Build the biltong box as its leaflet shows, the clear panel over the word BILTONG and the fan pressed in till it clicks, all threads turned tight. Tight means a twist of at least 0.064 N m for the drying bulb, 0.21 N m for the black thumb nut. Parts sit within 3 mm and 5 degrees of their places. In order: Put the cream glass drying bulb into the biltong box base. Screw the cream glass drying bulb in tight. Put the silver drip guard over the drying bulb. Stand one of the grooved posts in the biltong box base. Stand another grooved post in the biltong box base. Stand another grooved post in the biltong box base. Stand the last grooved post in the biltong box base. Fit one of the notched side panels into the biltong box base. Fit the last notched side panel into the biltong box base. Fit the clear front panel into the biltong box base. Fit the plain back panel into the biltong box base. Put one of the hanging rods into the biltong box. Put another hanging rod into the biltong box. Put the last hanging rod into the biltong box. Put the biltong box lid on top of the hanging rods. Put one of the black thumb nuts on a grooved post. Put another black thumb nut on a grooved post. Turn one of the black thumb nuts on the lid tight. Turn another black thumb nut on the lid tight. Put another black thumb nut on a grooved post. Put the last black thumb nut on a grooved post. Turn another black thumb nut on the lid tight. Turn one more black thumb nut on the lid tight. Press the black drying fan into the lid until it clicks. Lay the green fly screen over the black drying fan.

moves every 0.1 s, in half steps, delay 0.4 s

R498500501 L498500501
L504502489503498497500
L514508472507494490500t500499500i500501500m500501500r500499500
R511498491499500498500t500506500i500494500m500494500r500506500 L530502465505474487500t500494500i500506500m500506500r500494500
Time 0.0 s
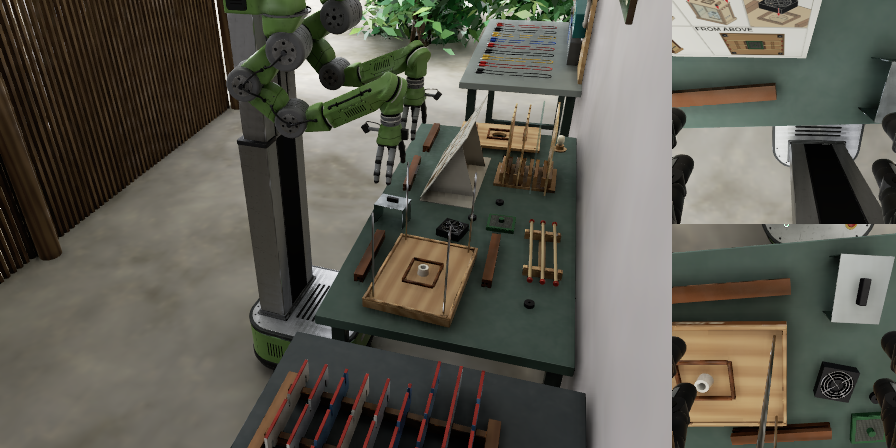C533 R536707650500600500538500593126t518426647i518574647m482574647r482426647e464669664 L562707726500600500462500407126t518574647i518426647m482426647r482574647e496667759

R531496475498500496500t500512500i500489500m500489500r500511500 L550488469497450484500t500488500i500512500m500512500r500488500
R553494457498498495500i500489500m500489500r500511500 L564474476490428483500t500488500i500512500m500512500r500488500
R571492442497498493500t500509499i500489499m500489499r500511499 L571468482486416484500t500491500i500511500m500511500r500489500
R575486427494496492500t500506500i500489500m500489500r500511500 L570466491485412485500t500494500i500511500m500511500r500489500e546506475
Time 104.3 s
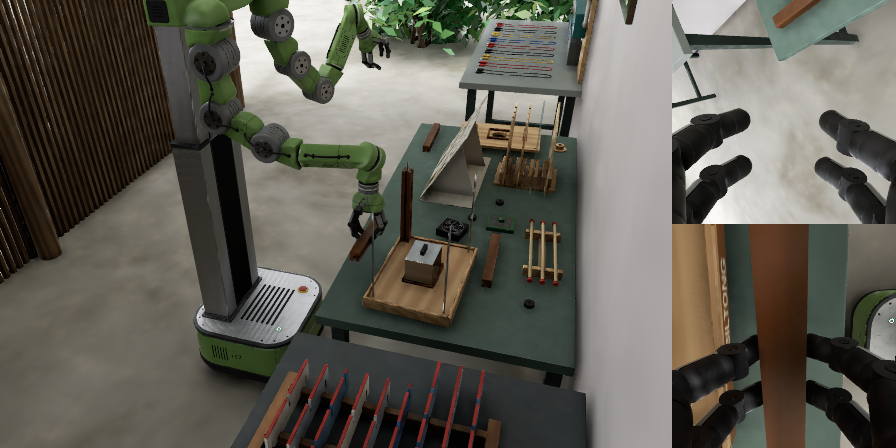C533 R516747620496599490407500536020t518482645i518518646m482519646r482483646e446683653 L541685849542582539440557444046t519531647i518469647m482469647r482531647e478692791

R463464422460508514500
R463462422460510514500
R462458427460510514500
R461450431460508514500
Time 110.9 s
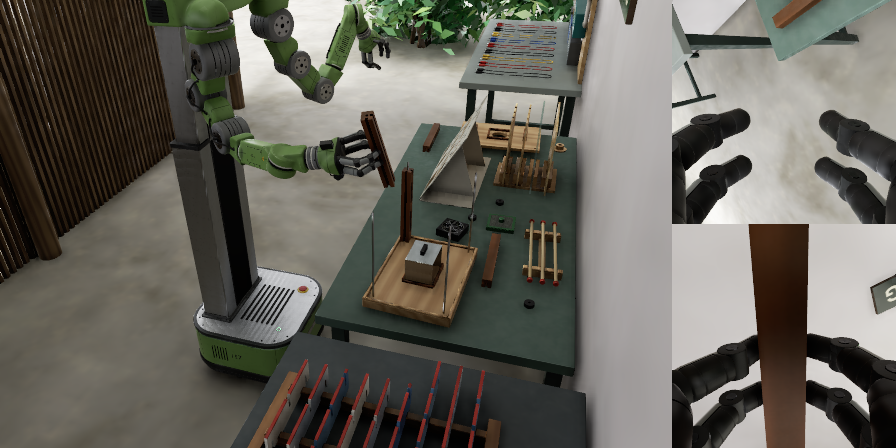C533 R521659579596486475519467592020t518482645i518518645m482518646r482483646e417678657 L541684849542582539440557444046t519531647i518469647m482469647r482531647e478692791

R495500495495504505500
hold
hold
hold
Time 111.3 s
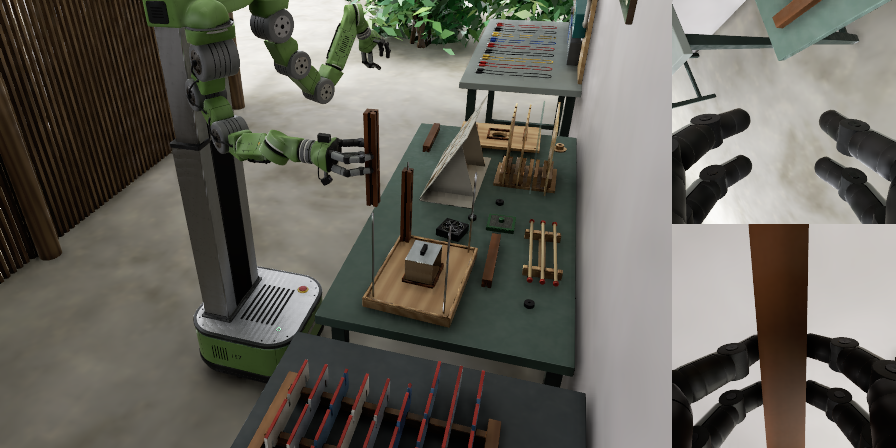C533 R517660572592500461539499592020t518482645i518518645m482519646r482483646e416678658 L541684849542582539440557444046t519531647i518469647m482469647r482531647e478692791

hold
hold
R500500500
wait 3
R496512501
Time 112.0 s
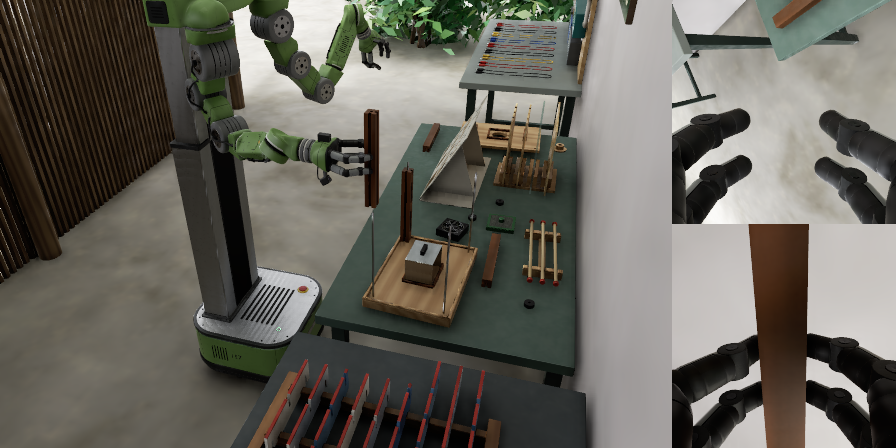C533 R517660571592500461539500592020t518482645i518518645m482519646r482483646e416677658 L541684849542582539440557444046t519531647i518469647m482469647r482531647e478692791

R496524501
R496528499
R498522499
R498520499
R498518500
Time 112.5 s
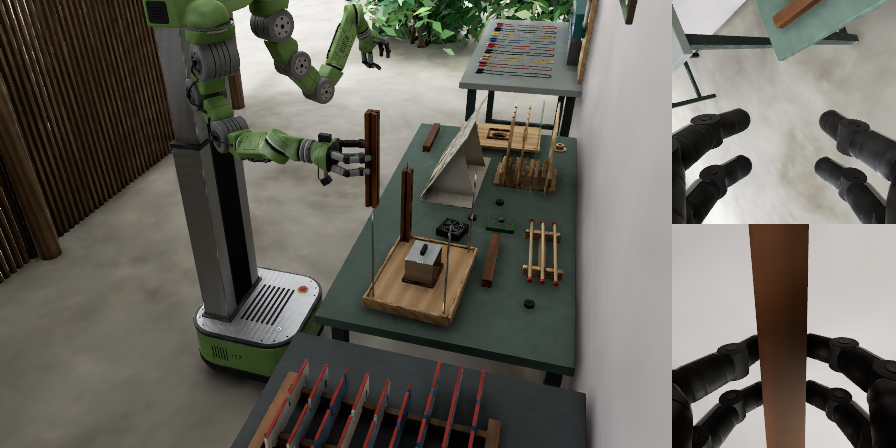C533 R517661572592500461539500592020t518482645i518518645m482519646r482483646e416678658 L541684849542582539440557444046t519531647i518469647m482469647r482531647e478692791

R496512501
hold
R496500499
hold
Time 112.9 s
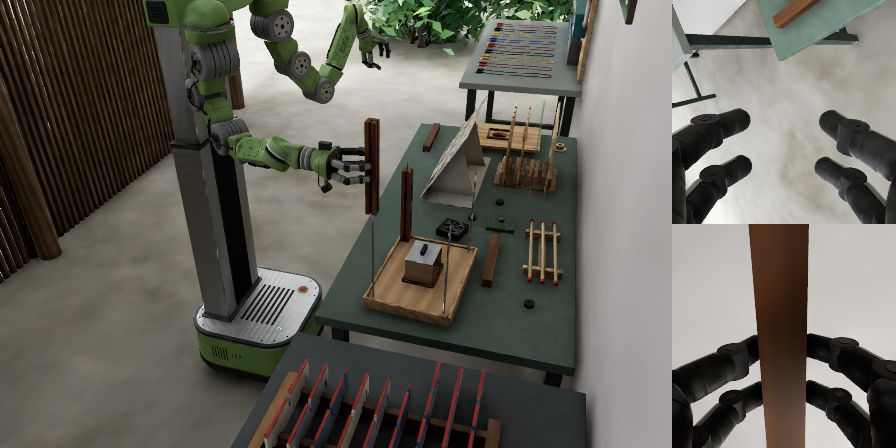C533 R517666572592500461539500592020t518482646i518518646m482519646r482483646e416680659 L541684849542582539440557444046t519531647i518469647m482469647r482531647e478692791

R498504499
R498522499
R498544499
R498568499
R498586499
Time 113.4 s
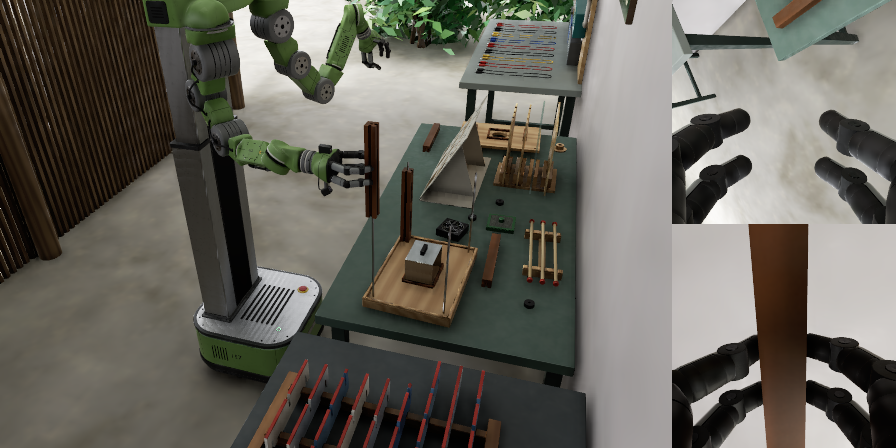C533 R517668572592500461539500592020t518482646i518518646m482519646r482483646e416680659 L541684849542582539440557444046t519531647i518469647m482469647r482531647e478692791

R496596501
R496598501
R498598499
R498598499
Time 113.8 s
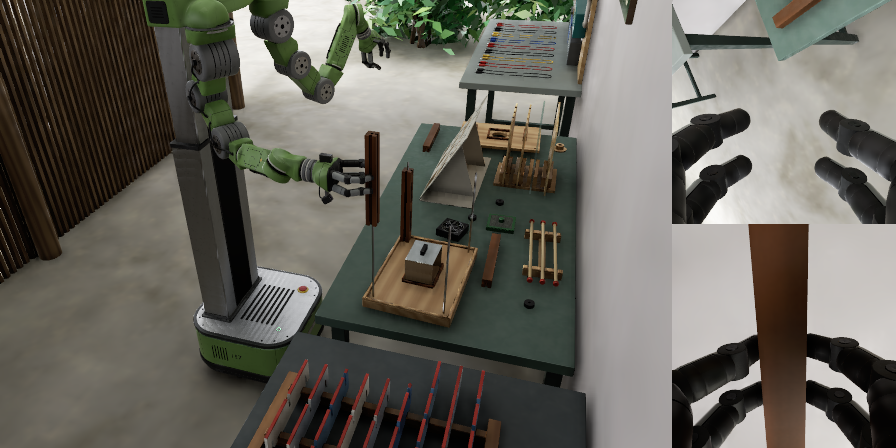C533 R517676572592500461539500592020t518482645i518518646m482519646r482483646e416683659 L541684849542582539440557444046t519531647i518469647m482469647r482531647e478692791

R496596499
R496596499
R498596499
R498594500
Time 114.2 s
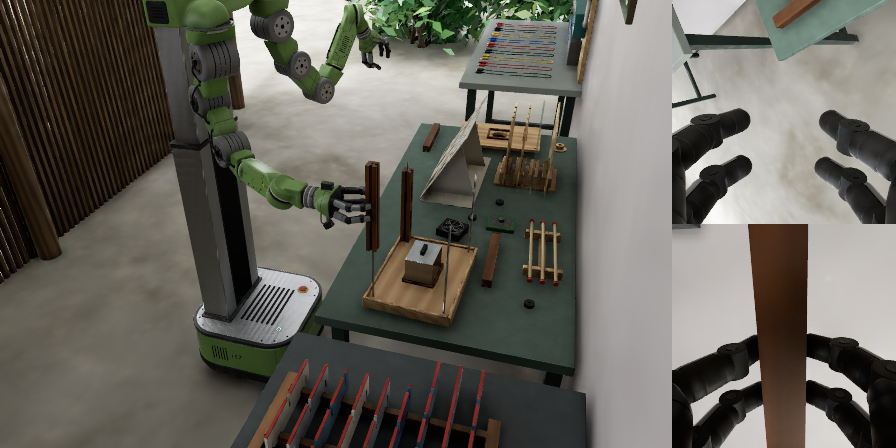C533 R517696572592500461539500592020t518482645i518518645m482519646r482483646e415691659 L541684849542582539440557444046t519531647i518469647m482469647r482531647e478692791

R498578500
R498560500
R498542499
R496532501
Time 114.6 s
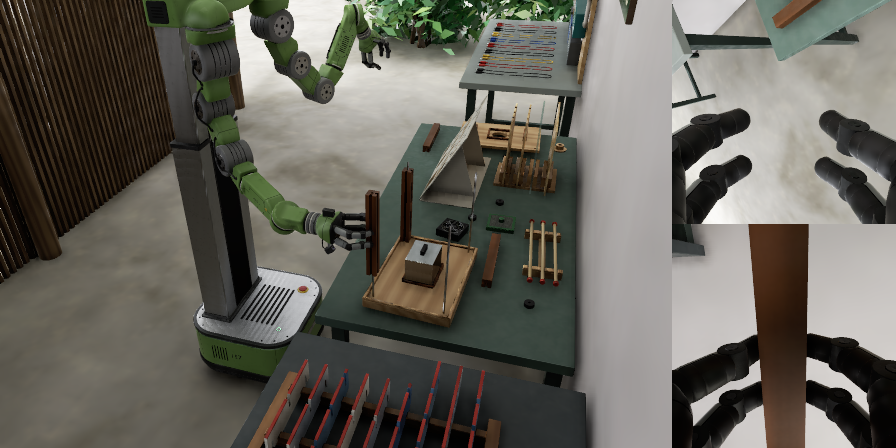C533 R517716571592500461539500592020t518482645i518518645m482519646r482483646e417697657 L541684849542582539440557444046t519531647i518469647m482469647r482531647e478692791

R496524499
R498524500
hold
R498506500
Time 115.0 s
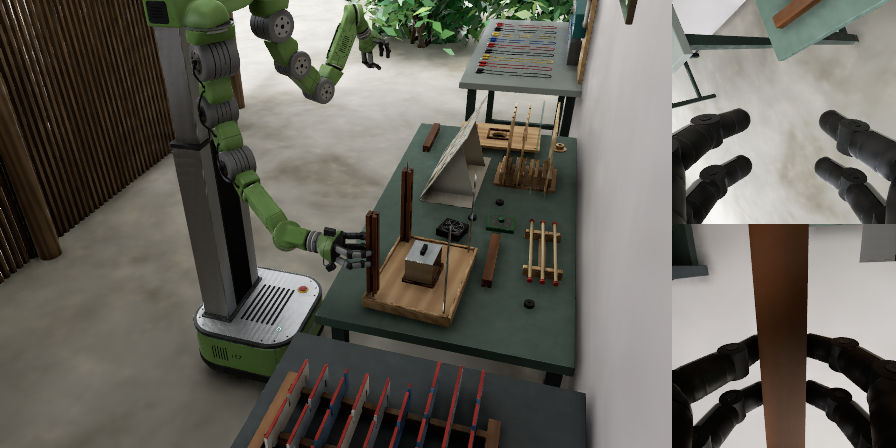C533 R517730571592500461539500592020t518482645i518518645m482519646r482483646e419700655 L541684849542582539440557444046t519531647i518469647m482469647r482531647e478692791

hold
hold
R498500499 L498498499
Rt500524488i500466482m500465481r500533483
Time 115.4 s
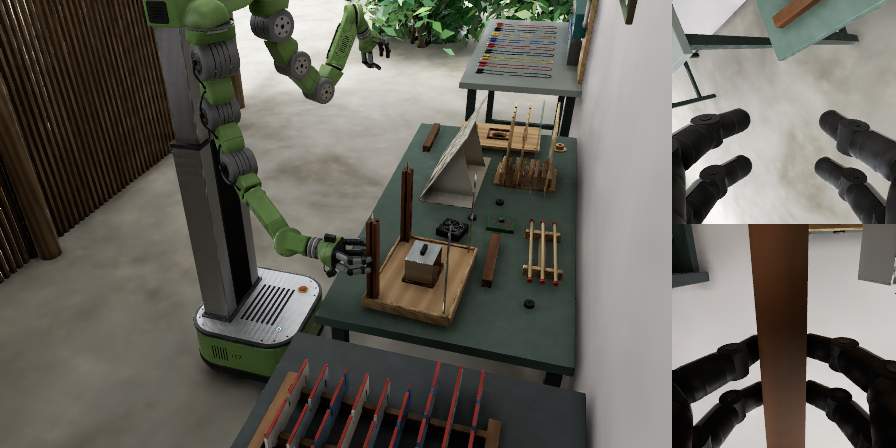C533 R517734571592500461539500592020t518482645i518518645m482519646r482483646e420701653 L541684849542582539440557444046t519531647i518469647m482469647r482531647e478692791

Rt500508497i500487496m500487496r500512496
R496498501t500499500i500500501m500500501r500500501
Rt500499500i500501500m500501500r500499500
Rt500499500i500501500m500501500r500499500
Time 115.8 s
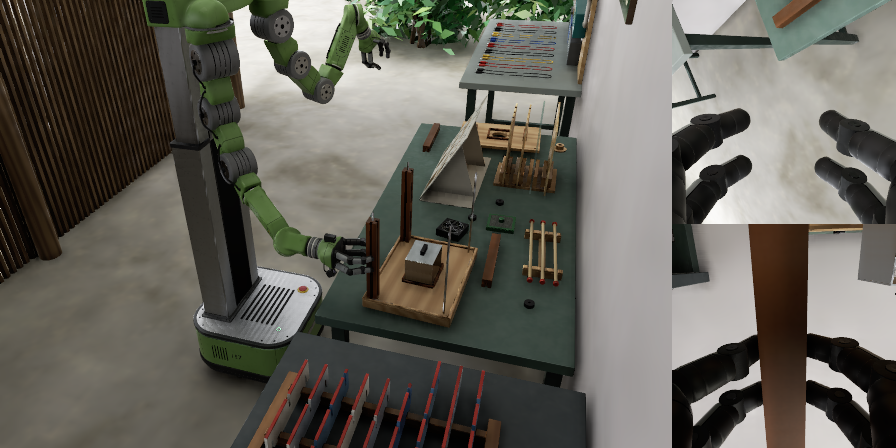C533 R517734571592500461539500592020t518482645i518518646m482519646r482483646e420701653 L541685849542582539440557444046t519531647i518469647m482469647r482531647e478692791

Rt500499499i500502499m500501499r500499499
Rt500495500i500505500m500505500r500494500
Rt500487500i500513499m500512499r500486499
Ri500511500m500512500r500487500
Rt500492500m500508500r500492500
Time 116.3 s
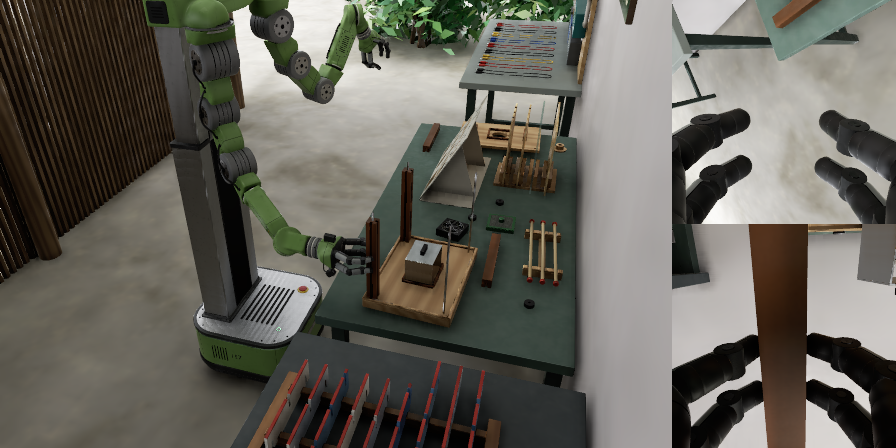C533 R517734572592500461539499592026t518480646i518521646m482521647r482480647e419701653 L541684849542582539440557444046t519531647i518469647m482469647r482531647e478692791

Rt500498501
hold
hold
hold
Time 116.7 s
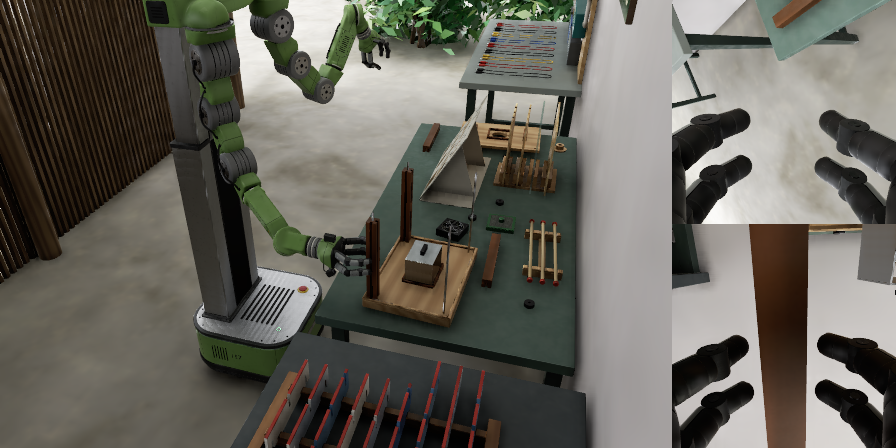C533 R517734572592500461539500592048t518468646i518532646m482532646r482468646e419701653 L541684849542582539440557444046t519531647i518469647m482469647r482531647e478692791

R477500508
R453500517505498495500t500503499i500498500m500498500r500502500
R434490518521496476500t500506499i500496500m500495500r500504500
R433476512541492457500t500505500
R445466501556490441500i500496500m500495500r500504500
R459464493562490434500t500503499i500495499m500495499r500505499
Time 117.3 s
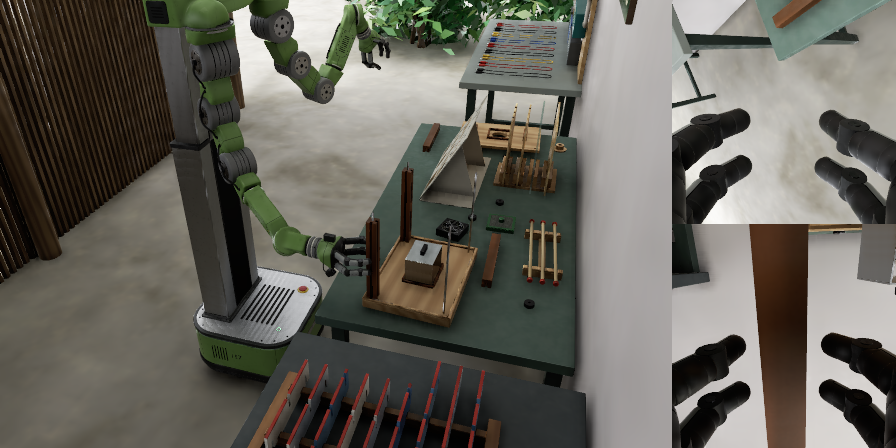C533 R516734572592500461539500592050t518467647i518533646m482533646r482467646e419701654 L541684849542582539440557444046t519531647i518469647m482469647r482531647e478692791

R470462487564490431500t500512497i500483496m500483496r500517496
R470460487565490429500t500501500i500499500m500498500r500501500
R468458487563488429500t500497501i500502501m500503501
R465456490561488430500
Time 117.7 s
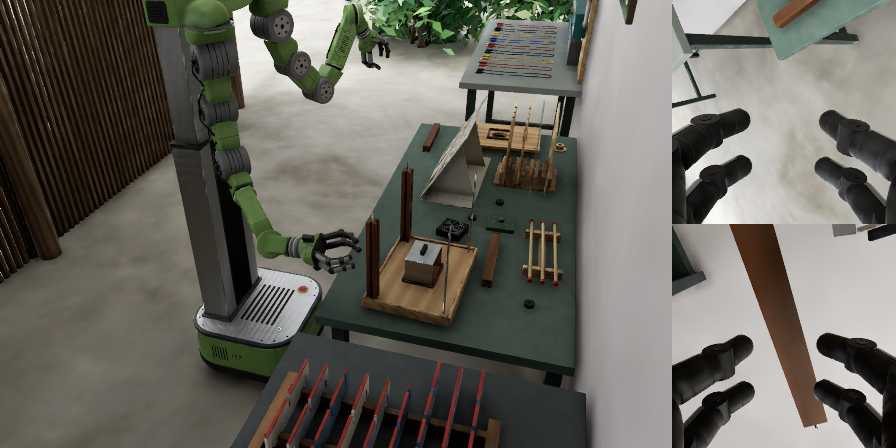C533 R503730575592487463531467589041t518472647i518529646m482529646r482471646e415702658 L540684849542582539440557444046t519531647i518469647m482469647r482531647e478692791

R460452487556486431500r500496501
R457448485549484431500
R455446484543484430500
R455446484541484431500
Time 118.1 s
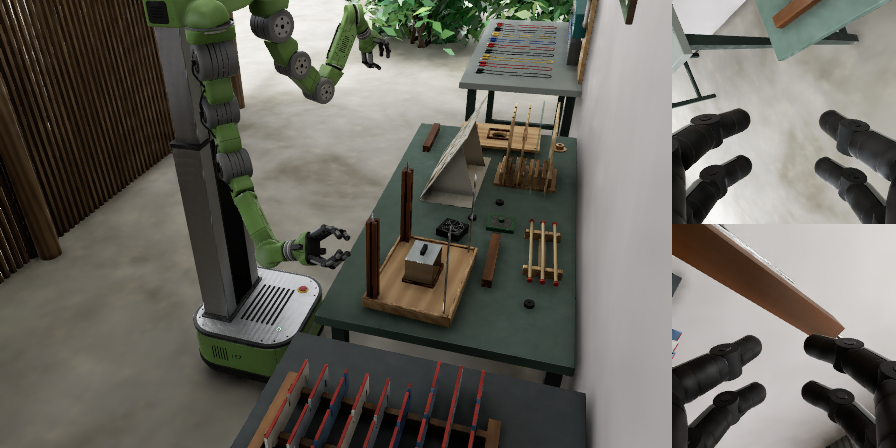C533 R497721572582461458497423564031t518476646i518523645m482522646r482477645e416702656 L541684849542582539440557444046t519531647i518469647m482469647r482531647e478692791

R455446482539484431500
R455442482539484431500
R453444483539484431500
R453446483537484432500
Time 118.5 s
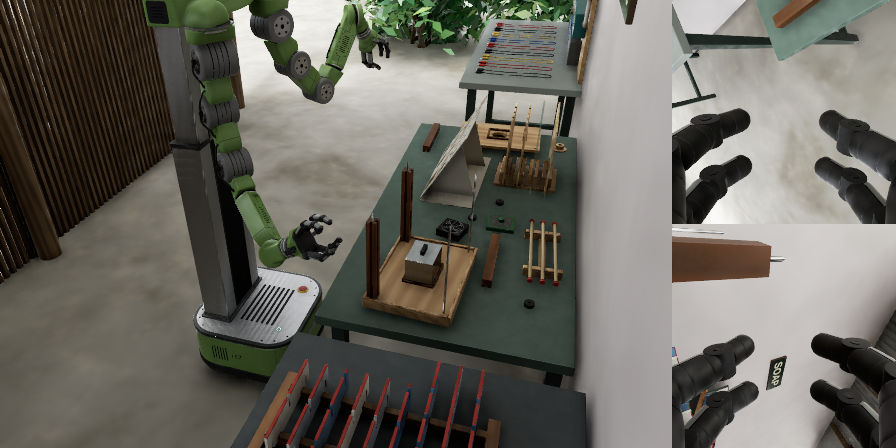C533 R488710569563442448451418531037t518473646i518526646m482526646r482473646e416702656 L541684849542582539440557444046t519531647i518469647m482469647r482531647e478692791

R452454481532484429500
R454460478526486428500
R453464476524488428500
R453464474522488429500
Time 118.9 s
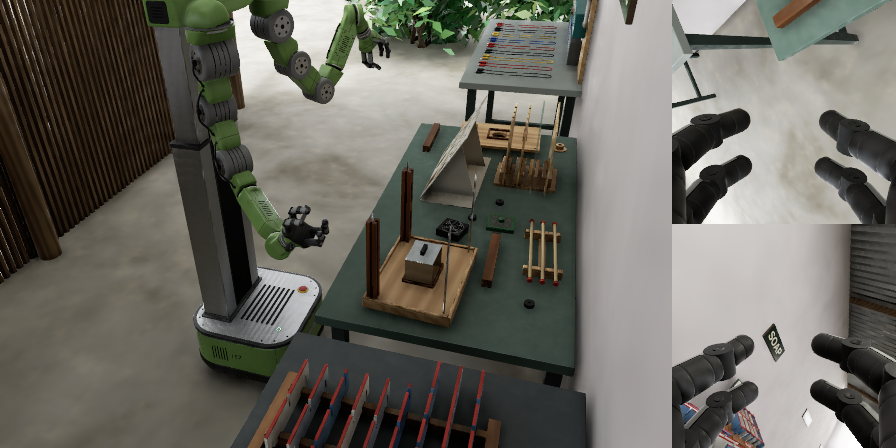C533 R478699565539434436415447503037t518473646i518526646m482527646r482473646e415701660 L541684849542582539440557444046t519531647i518469647m482469647r482531647e478692791

R451464475522488427500
R449464477522490427500
R454466478520490429500
R458472477518490430500
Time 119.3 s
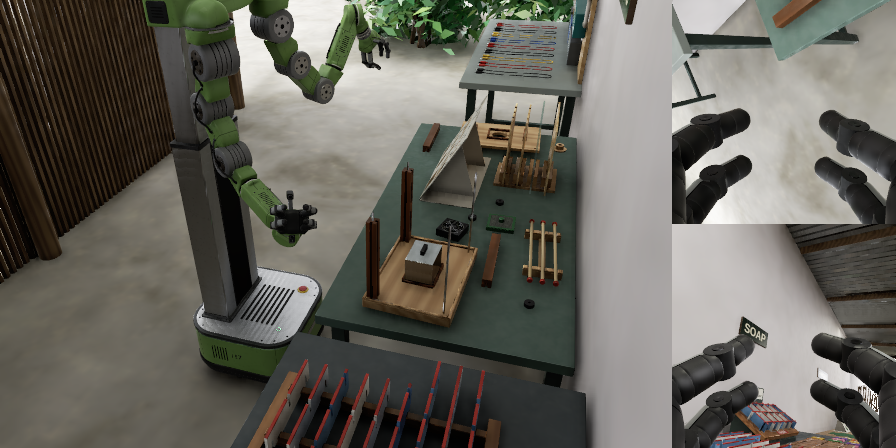C533 R468690561513435425401496486037t518473646i518526646m482527646r482473646e414699661 L541684849542582539440557444046t519531647i518469647m482469647r482531647e478692791

R465482475516494428500
R474492475511498427500e520484481
R480500476510502430500
R478502476510502430500
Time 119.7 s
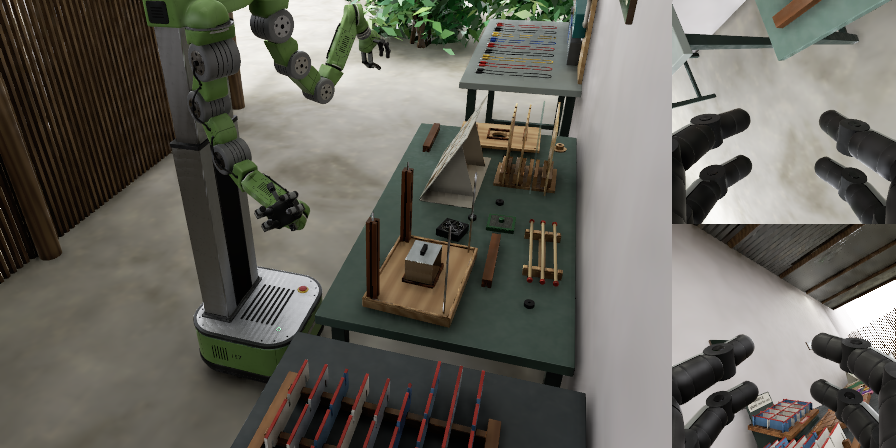C533 R458683556489446416414547481037t518473646i518526646m482527646r482473646e414697663 L541684849542582539440557444046t519531647i518469647m482469647r482531647e478692791

R478502476510502430500
R478500476510502430500
R485502479510504430500
R493506481508506430500
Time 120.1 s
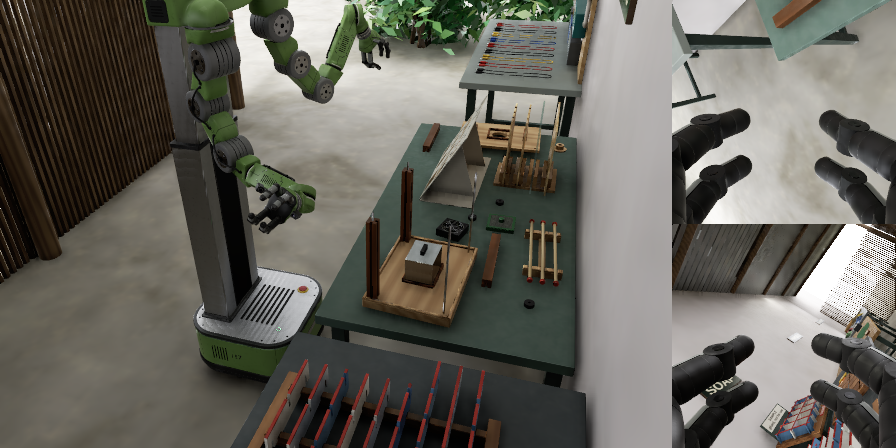C533 R452682551469464412449584484038t518473646i518526646m482527646r482473646e417694660 L541684849542582539440557444046t519531647i518469647m482469647r482531647e478692791

R509514486508512432500
R520520489507516437500
R529520491507518437500
R529522491508518438500
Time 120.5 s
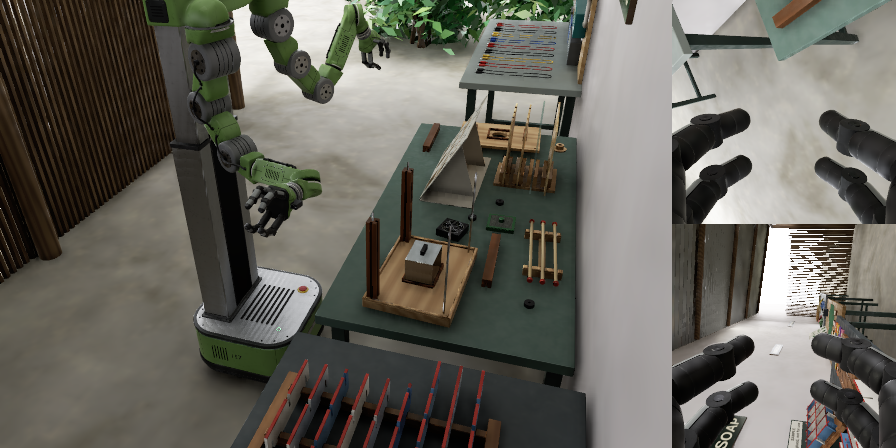C533 R448683547457486411489599489038t518473646i518526646m482527646r482473646e420692656 L541684849542582539440557444046t519531647i518469647m482469647r482531647e478692791

R529522491508520438500
R527522493508520438500
R534520496508522438500
R541518500509524442500
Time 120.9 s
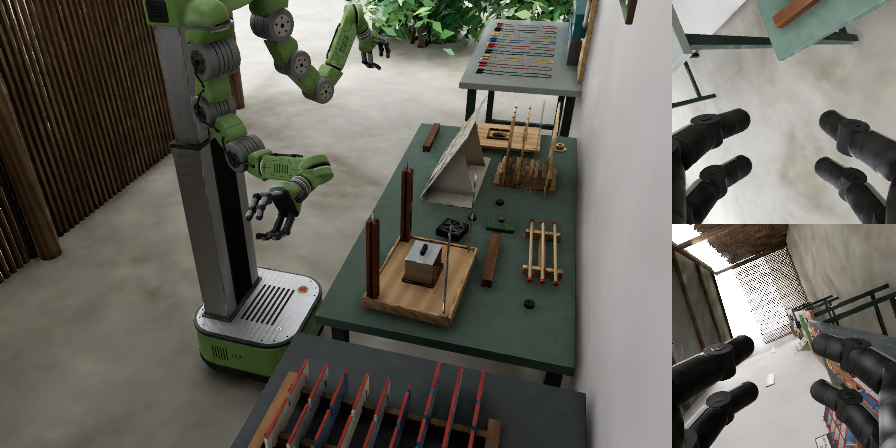C533 R451688544448515416540591492038t518473646i518526646m482527646r482473646e428689649 L541684849542582539440557444046t519531647i518469647m482469647r482531647e478692791

R555514507512530446500
R565512515512534448500
R570510518513534450500
R569510521513534452500
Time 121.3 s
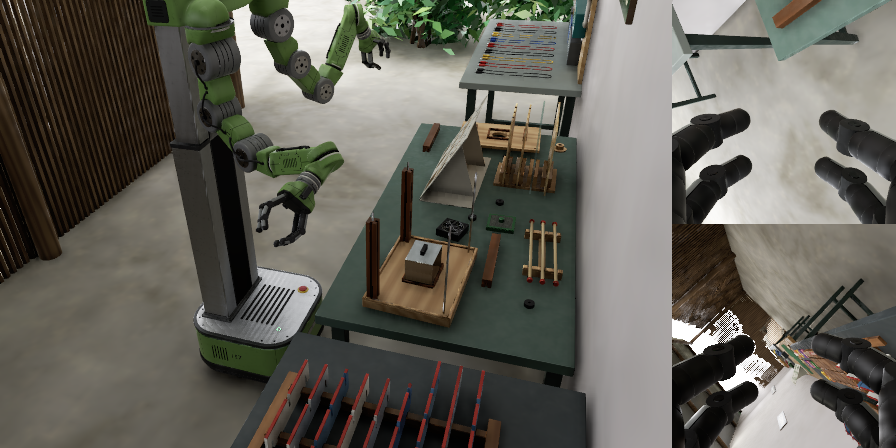C533 R458693543449542425574566487038t518473646i518526646m482527646r482473646e436685642 L541684849542582539440557444046t519531647i518469647m482469647r482531647e478692791

R569508521513536452500
R569508521513536452500
R570502525514538454500
R569494531516540457500
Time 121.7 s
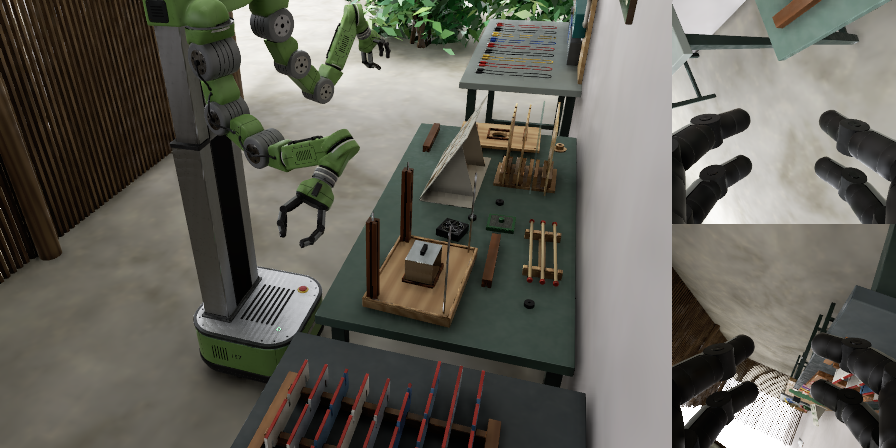C533 R471697546453565440588537471038t518473646i518526646m482527646r482473646e446678634 L541684849542582539440557444046t519531647i518469647m482469647r482531647e478692791

R568484537519544460500
R567476541522544462500
R568470545522546464500e525436477 Le502500501
R566470546523546466500e523438482
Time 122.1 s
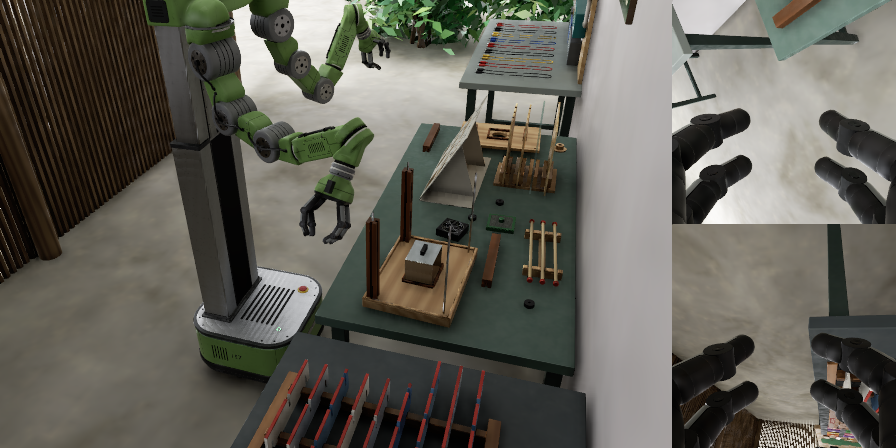C533 R486699551465583457586511450038t518473646i518526646m482527646r482473646e454670627 L541684849542582539440557444046t519531647i518469647m482469647r482531647e478692791

R564470544521544468500e517450486
R559474541521542468500e514468489
R548480536516534473500e508482492
R533486525512524481500e505494495
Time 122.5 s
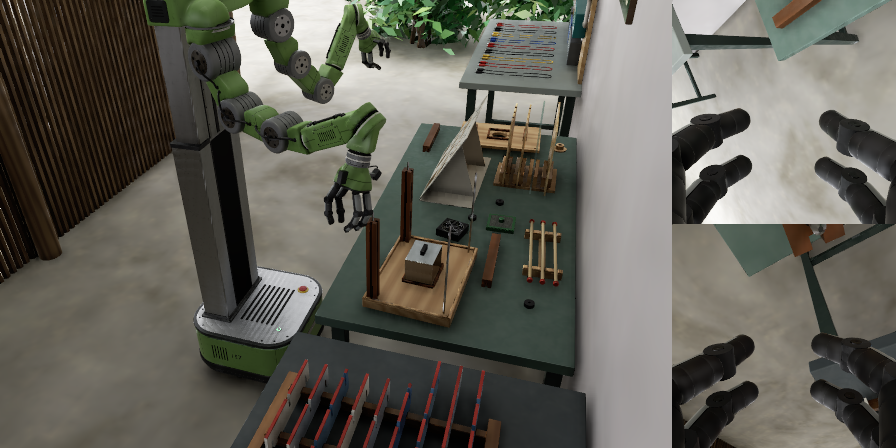C533 R502695560478595479567499425038t518473646i518526646m482527646r482473646e460659622 L541684849542582539440557444046t519531647i518469647m482469647r482531647e478692791

R517492512507514488500e503500497
Re501502498
hold
hold
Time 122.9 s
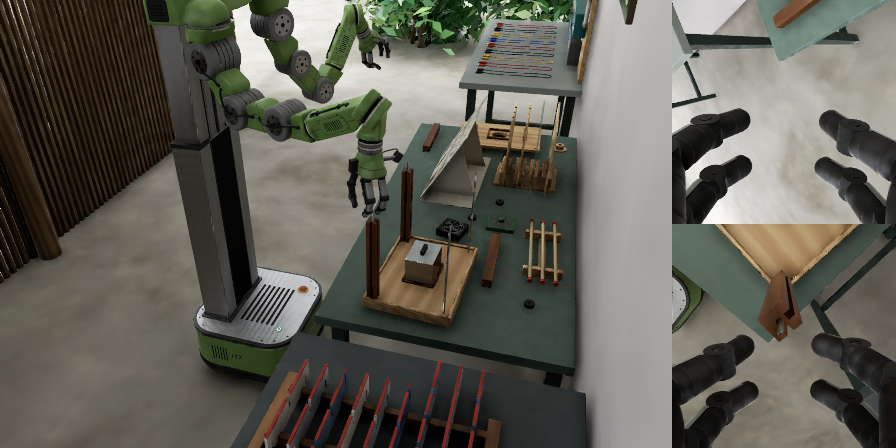C533 R514690568493600496544499410038t518473646i518526646m482527646r482473646e463652620 L541684849542582539440557444046t519531647i518469647m482469647r482531647e478692791

hold
hold
R496498501
hold
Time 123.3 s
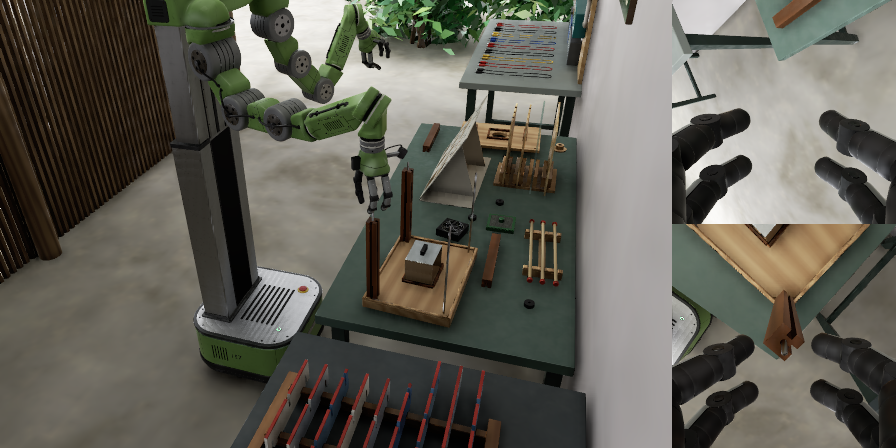C533 R518689571500600500536500407038t518473646i518526646m482527646r482473646e463651619 L541684849542582539440557444046t519531647i518469647m482469647r482531647e478692791

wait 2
R498522499
R498544500
R498554500
R498548500
R496544501
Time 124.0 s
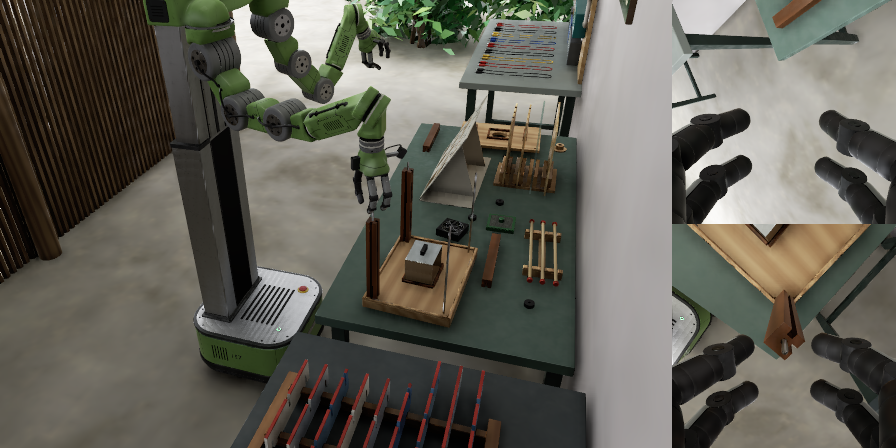C533 R518689571500600500536500407038t518473646i518526646m482527646r482473646e463652619 L541684849542582539440557444046t519531647i518469647m482469647r482531647e478692791

R496540501
R496524501
hold
R498498500
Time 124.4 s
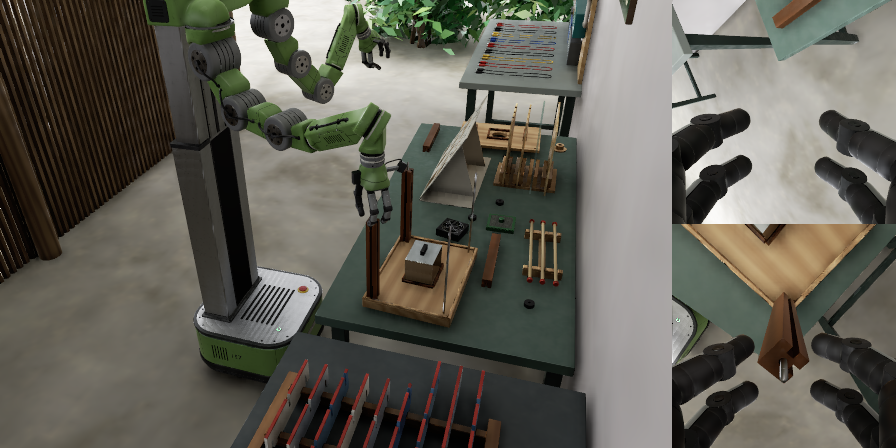C533 R518700571500600500536500407038t518473646i518526646m482527646r482473646e462658620 L541684849542582539440557444046t519531647i518469647m482469647r482531647e478692791

hold
Rt500502500i500498500m500498500r500502500
Rt500504500i500496500m500496500r500504500
Rt500504500
Rt500504500i500496500m500496500r500504500
Rt500504500i500496500m500496500r500504500
Rt500504500m500496500r500504500
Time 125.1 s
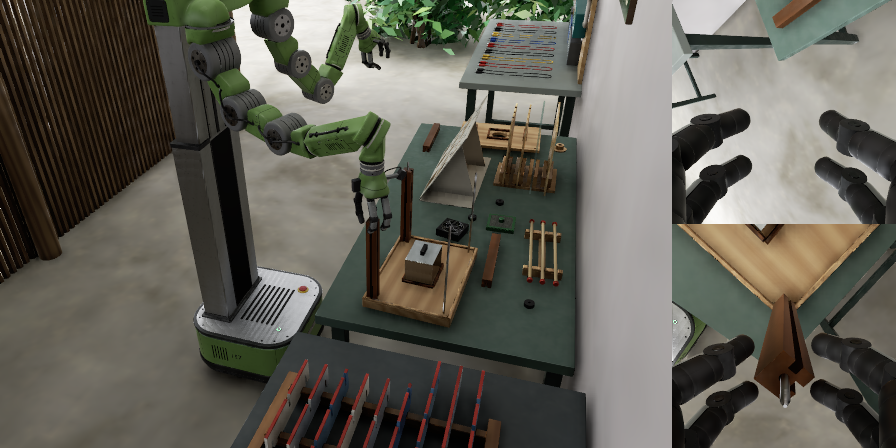C533 R518704571500600500536500407037t518473646i518526646m482526646r482473646e462662620 L541684849542582539440557444046t519531647i518469647m482469647r482531647e478692791

Rt500504500i500496500m500496500r500504500
Rt500504500i500496500m500496500r500504500
Rt500504500m500496500r500504500
Rt500504500i500496500m500496500r500504500
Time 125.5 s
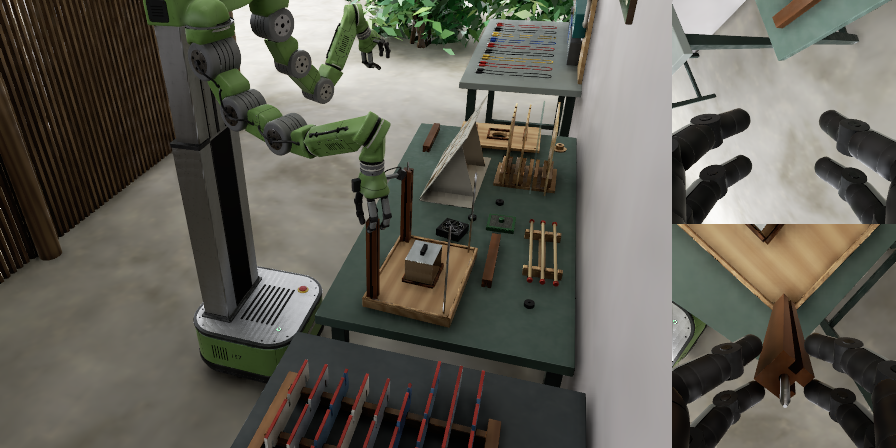C533 R518704571500600500536500407026t518479646i518521646m482521646r482478646e462662620 L541684849542582539440557444046t519531647i518469647m482469647r482531647e478692791

Rt500504500i500496500m500496500r500504500
Rt500504500m500496500r500504500
Rt500504500i500496500m500496500r500504500
Rt500504500i500496500m500496500r500504500
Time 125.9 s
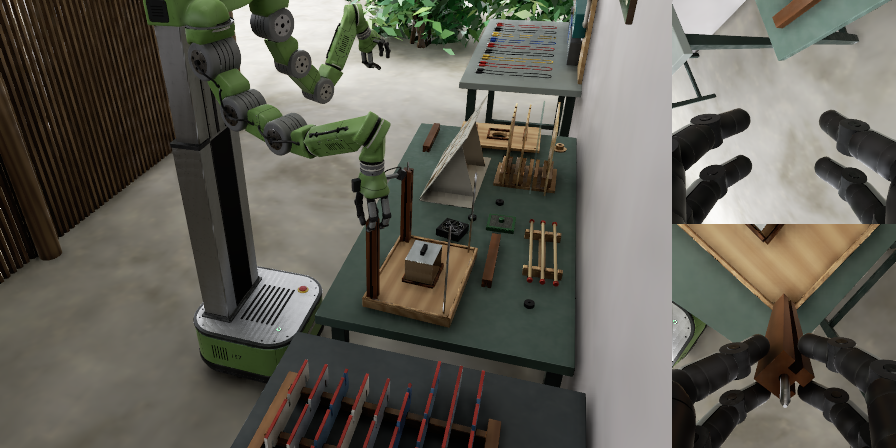C533 R518704571500600500536500407018t518483646i518517646m482517646r482482646e462662620 L541684849542582539440557444046t519531647i518469647m482469647r482531647e478692791

Rt500504500m500496500r500504500
Rt500499500i500496500m500501500r500504500
Rt500501500i500499500m500499500r500501500
Rt500504498i500495498m500494497r500505498
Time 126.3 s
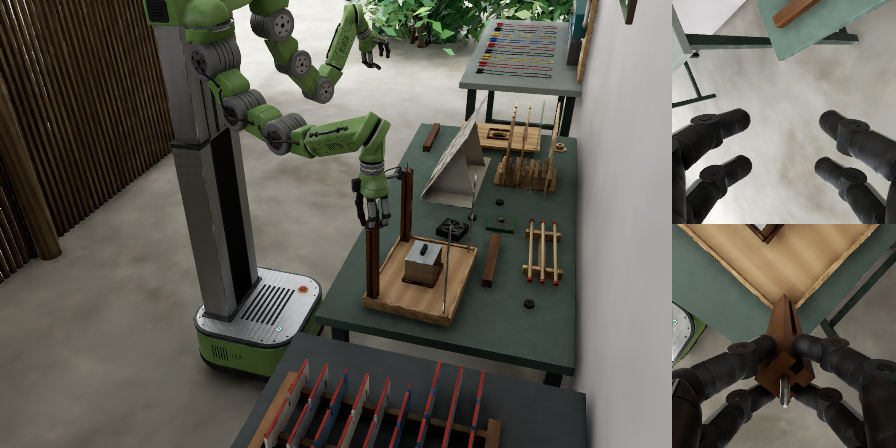C533 R518704571500600500536500407008t518489646i518513646m482513646r482487646e462662620 L541684849542582539440557444046t519531647i518469647m482469647r482531647e478692791

Rt500509497i500491496m500488495r500509496
Rt500510496i500488494m500486494r500512494
hold
R498492499i500488495
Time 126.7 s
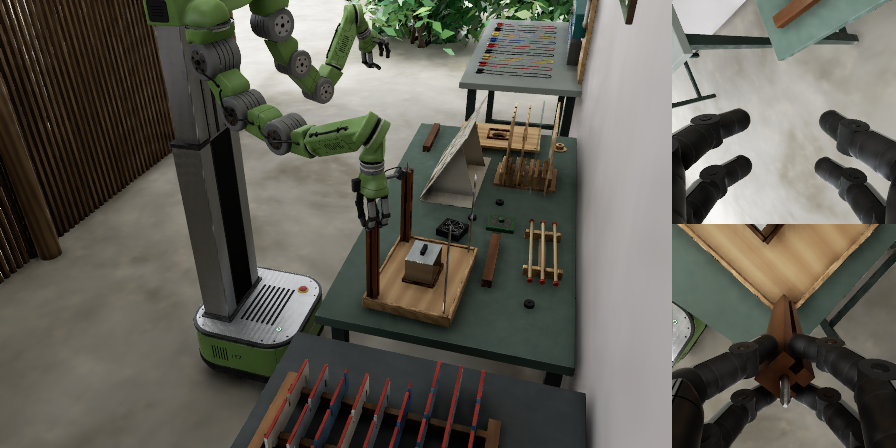C533 R518704571500600500536500407006t518489647i518511647m482512647r482489647e462662620 L541684849542582539440557444046t519531647i518469647m482469647r482531647e478692791

R498486499
R498482500
R496484501500492500500
R496488501500456500500
